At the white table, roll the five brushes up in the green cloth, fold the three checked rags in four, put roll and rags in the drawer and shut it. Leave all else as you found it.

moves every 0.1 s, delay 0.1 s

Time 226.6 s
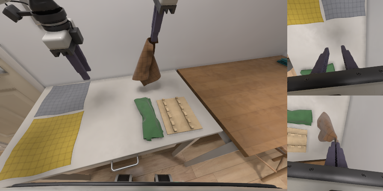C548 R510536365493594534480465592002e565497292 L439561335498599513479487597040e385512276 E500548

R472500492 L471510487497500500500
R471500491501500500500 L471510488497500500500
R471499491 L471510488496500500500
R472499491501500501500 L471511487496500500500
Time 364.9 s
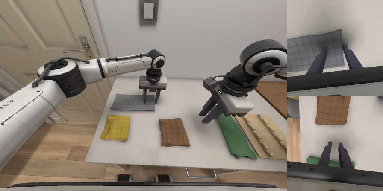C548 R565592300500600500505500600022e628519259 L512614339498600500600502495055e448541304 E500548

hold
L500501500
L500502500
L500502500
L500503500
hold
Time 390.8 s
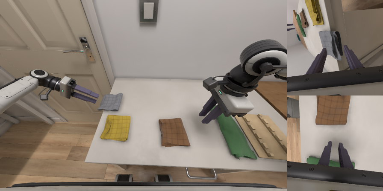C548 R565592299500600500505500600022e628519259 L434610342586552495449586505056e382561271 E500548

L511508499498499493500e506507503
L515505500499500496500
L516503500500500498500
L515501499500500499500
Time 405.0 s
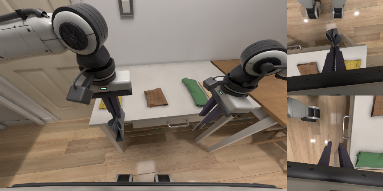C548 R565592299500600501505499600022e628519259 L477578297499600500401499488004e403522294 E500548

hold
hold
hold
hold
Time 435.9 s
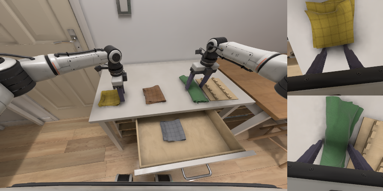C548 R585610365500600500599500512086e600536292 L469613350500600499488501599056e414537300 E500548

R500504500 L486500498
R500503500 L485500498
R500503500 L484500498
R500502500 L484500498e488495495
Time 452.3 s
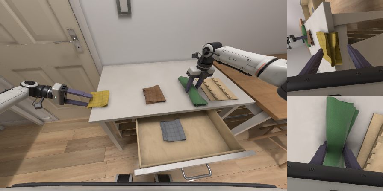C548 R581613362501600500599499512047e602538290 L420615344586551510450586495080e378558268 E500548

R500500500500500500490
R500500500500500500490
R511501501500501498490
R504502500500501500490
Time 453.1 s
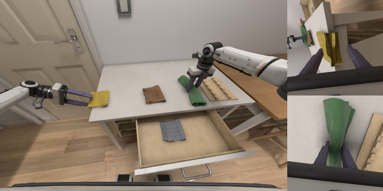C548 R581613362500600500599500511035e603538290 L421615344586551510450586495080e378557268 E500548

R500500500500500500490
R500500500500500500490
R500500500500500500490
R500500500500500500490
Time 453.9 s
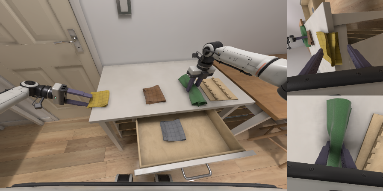C548 R581613362500600501599500511032e603538290 L420615344586551510450586495080e378558268 E500548

hold
hold
R503504500499500500500
hold
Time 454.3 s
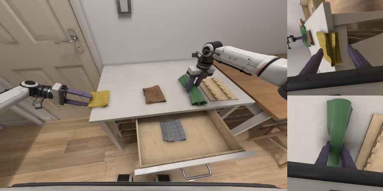C548 R580612362500600501599500512031e602538290 L420615344586551510450586495080e378558268 E500548

hold
hold
hold
hold
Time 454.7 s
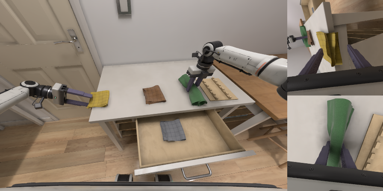C548 R580612362500600501599500512031e602538291 L421615344586551510450586495080e378558268 E500548

hold
hold
hold
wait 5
R502504499
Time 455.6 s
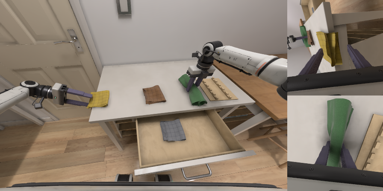C548 R580612362500600501599500512031e602538291 L421615344586551510450586495080e378558268 E500548

hold
R502502499
R502500499
R502498499
R501495499
R500492500
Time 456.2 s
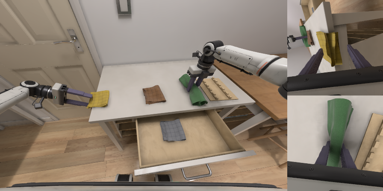C548 R581612362500600500599500512031e603538290 L420615344586551510450586495080e378557268 E500548

R500491499
R500492498
R500492497499500500490
R500493496499500500490
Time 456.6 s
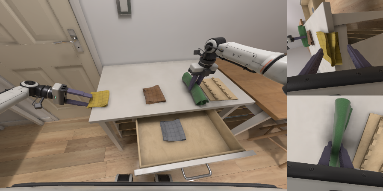C548 R581608361500600500599500512022e603536290 L420615344586551510450586495080e378557268 E500548

R500493496500500500490
R500494496500500500490
R500495497500500500490
R500496498500500500490
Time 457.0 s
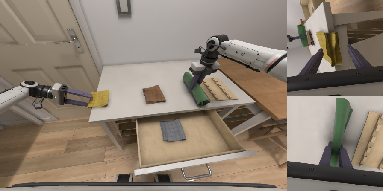C548 R581605360500600500599500512019e605535289 L420615344586551510450586495080e378557268 E500548

R500498499500500500490
hold
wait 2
R500499499
R500499498
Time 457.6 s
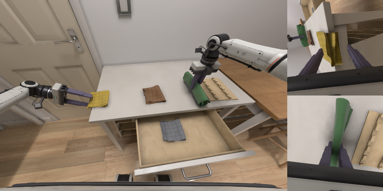C548 R581605359500600500599500512019e605534288 L420615344586551510450586495080e378557268 E500548

R500499497
R500498495
R501497493
R501497490500499500500
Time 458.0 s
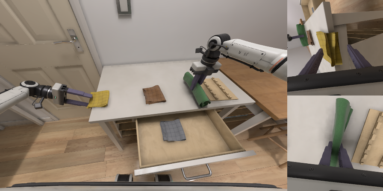C548 R581604357501600500599499512019e608534287 L420615344586551510450586495080e378557268 E500548

R500496488
R500496487
R500496486500499501500
R501497484500497501500
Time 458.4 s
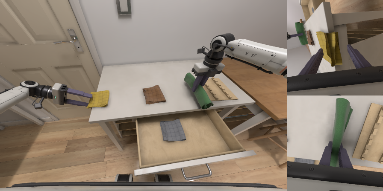C548 R581603351500600500599500513019e612533283 L420615344586551510450586495080e378557268 E500548

R501497483499497500500
R500497482499496500500
R500498482500495500500
R501498481500495500500
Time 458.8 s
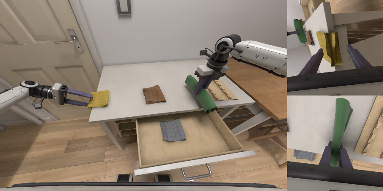C548 R581602344500600500598500519019e616533279 L420615344586550510450586495080e378557268 E500548

R500499481499494501500
R500499481499494501500
R500499481500493500500
R500499482500492500500
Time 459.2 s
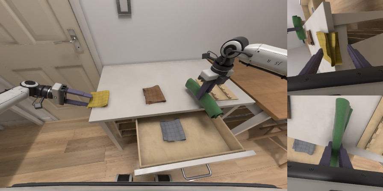C548 R581601335500600500596500529019e622533272 L420615344586551510450586495080e378558268 E500548

R500500483499492500500
R500500484499491500500e507497490
R500500484500489500500
R500500485500489500500
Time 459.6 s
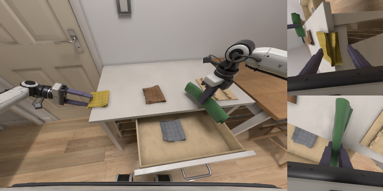C548 R581601328500600500591500542019e626533267 L420615344586551510450586495080e378558268 E500548

R500501486499489500500
R500500487499488500500
R500500486500488500500
R500500486500488500500
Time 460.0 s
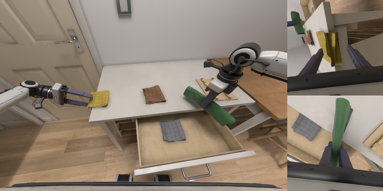C548 R581602321500600500582500558019e628533263 L420615344586551510450586495080e378558268 E500548

R500500486500488500500
R500501486500488500500
R500501487500488500500
R500500487499488500500
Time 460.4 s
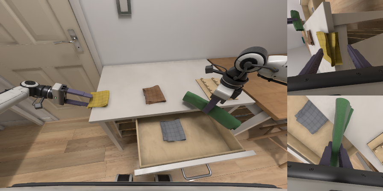C548 R581602315500600500569500572019e631533259 L420615344586551510450586495080e378558268 E500548

R500500486499488500500
R500500486500488500500
R500500487500488500500
R500500487500488500500
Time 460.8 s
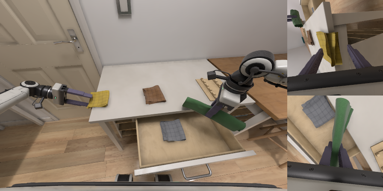C548 R581602310500600500557500582019e632534256 L420615344586551510450586495080e378558268 E500548

R499500486500488501500
R499501486499488501500
R500501486499488500500
R500501487500488500500
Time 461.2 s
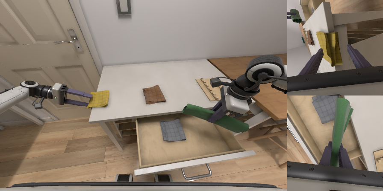C548 R581603303500600500539500592019e634534250 L420615344586551510450586495080e378558268 E500548

R500502486500488500500
R500504486500488500500
R500505487500488500500
R500505487500488500500
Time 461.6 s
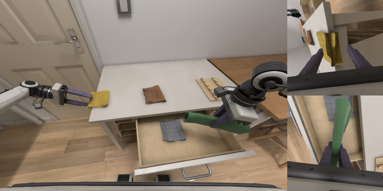C548 R581604298500600500523500597019e635535247 L420615344586551510450586495080e378558268 E500548

R501506487499489500500
R501507487499489500500
R500508487500489500500
R500507488500489500500
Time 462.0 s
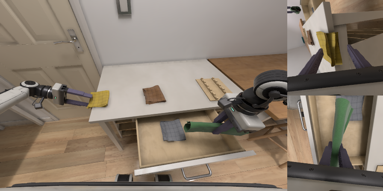C548 R581607292500600500506500600019e636535243 L420615344586551510450586495080e378558268 E500548

R501506489500490500500
R500505491500492500500
R500504493500494500500
R500503495500496500500
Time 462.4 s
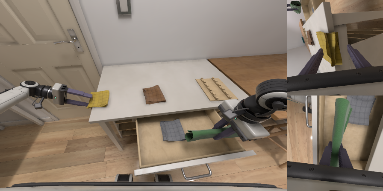C548 R581610288500600500492500600019e637536239 L420615344586551510450586495080e378558268 E500548

R500502497500497500500
hold
R500500499
hold
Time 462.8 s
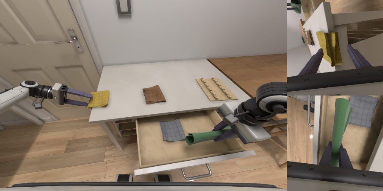C548 R581610287500600500488500599019e637536237 L420615344586551510450586495080e378558268 E500548

hold
hold
R500500500
R500501500
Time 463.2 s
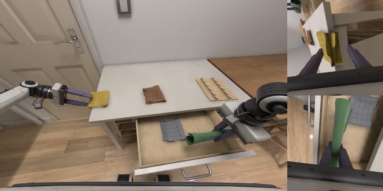C548 R581611287500600500488500599019e637536237 L420615344586551510450586495080e378558268 E500548

R500505500
R499509500
R499513500
R499516500
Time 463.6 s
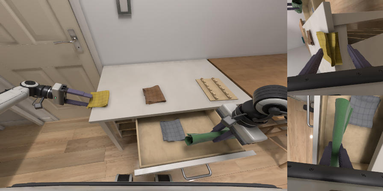C548 R581614287500600500488500599019e637537238 L420615344586551510450586495080e378558268 E500548

R499518500
R498519500
R499518500
R499516500
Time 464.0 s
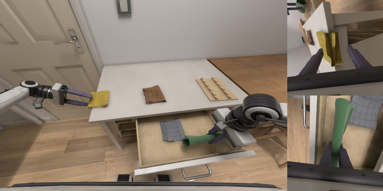C548 R580623287500600500488500599019e637539240 L420615344586551510450586495080e378558268 E500548

R499513500
R500512500e500499504
R500511500
R500510500
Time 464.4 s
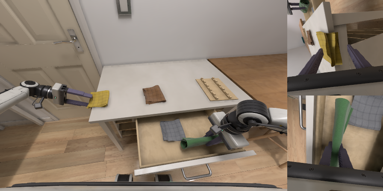C548 R580628287500600500488500599019e636539242 L420615344586551510450586495080e378557268 E500548

R500510499
R500510500
R500510500
R500510500
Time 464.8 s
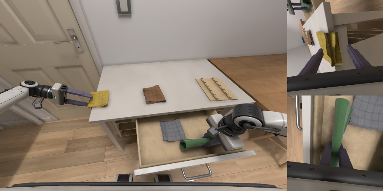C548 R580632287500600500488500599019e636540243 L420615344586551510450586495080e378557268 E500548

R500508500
R500505500
R500503500
hold
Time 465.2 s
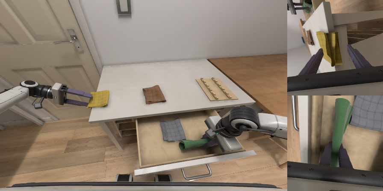C548 R580636287500600500488500599019e636541244 L420615344586551510450586495080e378557268 E500548

hold
hold
hold
R500501501500500500517
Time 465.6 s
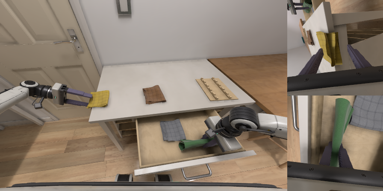C548 R580636287500600500488500599019e636541244 L420615344586551510450586495080e378557268 E500548

hold
hold
hold
hold
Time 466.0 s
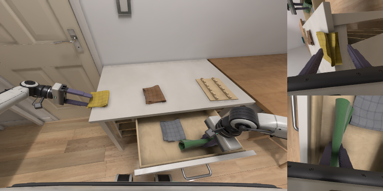C548 R580636287500600500488500599027e636541244 L420615344586551510450586495080e378557268 E500548

hold
hold
R500501499
R500502499
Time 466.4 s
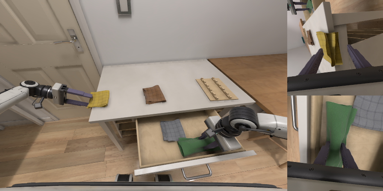C548 R580636287500600500488500599036e636541244 L420615344586551510450586495080e378557268 E500548

R500503500
hold
R500501500500500500497
R500501499500500500509
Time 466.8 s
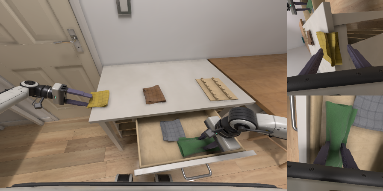C548 R580637287500600500488500599037e636541245 L420615344586551510450586495080e378557268 E500548

hold
hold
R500501500500500500490
hold
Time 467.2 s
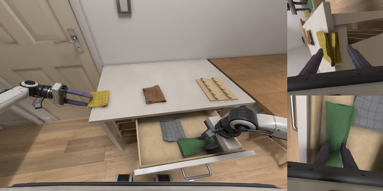C548 R580637287500600500488500599036e636541245 L420615344586551510450586495080e378557268 E500548

hold
R500501500500500500526
hold
hold
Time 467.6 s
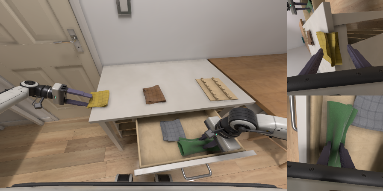C548 R580637287500600501488499599026e636541245 L420615344586551510450586495080e378557268 E500548

hold
hold
hold
hold
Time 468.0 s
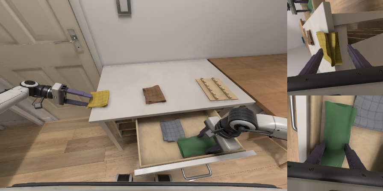C548 R580637287500600500488500599062e636541245 L420615344586551510450586495080e378557268 E500548

hold
R500501501
hold
R500500500
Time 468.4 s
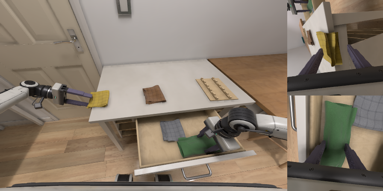C548 R580637287500600500488500599062e636541245 L420615344586551510450586495080e378557268 E500548

hold
hold
hold
R500498500 L501500500
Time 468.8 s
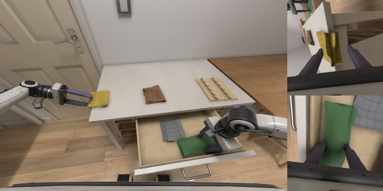C548 R580637287500600500488500599062e635541245 L420615344586551510450586495080e378557268 E500548

R500496500 L502500500
R500489500 L504500501
R500483501 L506500501
R500479501 L508501501
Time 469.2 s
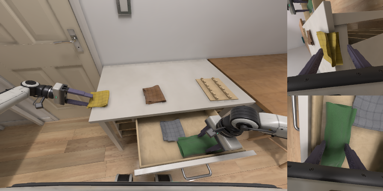C548 R580634287500600500488500599062e636541244 L422615345586551510450586495080e378557268 E500548

R500477501499500500500 L509501501
R500476501 L509500501
R499477501 L509500501500499499500
R499477502 L509501501
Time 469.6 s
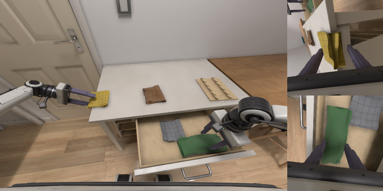C548 R580623287500600500488500599062e636539242 L426615345586550510450586495080e378558268 E500548

R498477504500502500500 L508501501
R493479509500506500500 L506499501
R487481515501509500500 L503498501
R483483520501512501500 L501497501
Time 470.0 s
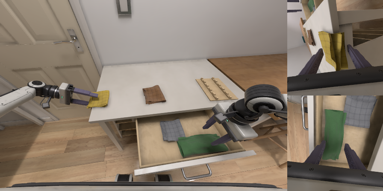C548 R577614290500600500494500600062e636537243 L429615345586550511451587494080e378558267 E500548

R481483522502514501500e491494528 L500497500
R480484523502515501500e489493529 L500497500
R480484523502515501500e487493527 L500497500
R480485524502515501500 L500497500
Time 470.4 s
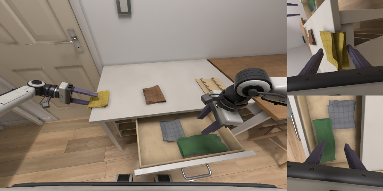C548 R569607300499600503516497599062e633535254 L429614345586550511451587494080e378558267 E500548

R479486525502515501500 L499497500
R478490527501515501500 L499496500
R477495530502515502500 L499497499
R476498532502516502500 L499497500
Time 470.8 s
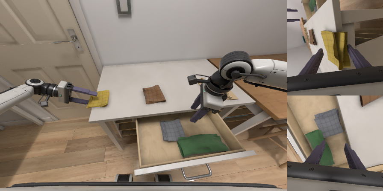C548 R560601312499600505538496592062e626532267 L429612345586550511451587494080e377557267 E500548

R475499533502516502500 L498496500
R475500533502516502500 L498496500
R476500533502516502500 L499496500
R476499533502516502500 L499496500
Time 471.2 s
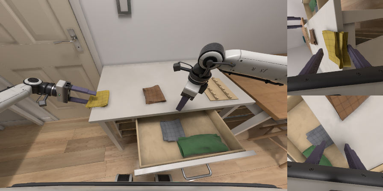C548 R549600326498600508560495580062e616532280 L428611345586550511450587494080e377556266 E500548

R476499533502516503500e475498520 L499496500
R475499533503516503500e473496519 L499497500
R475499533503516502500 L499497500
R475499533502516502500 L498497499
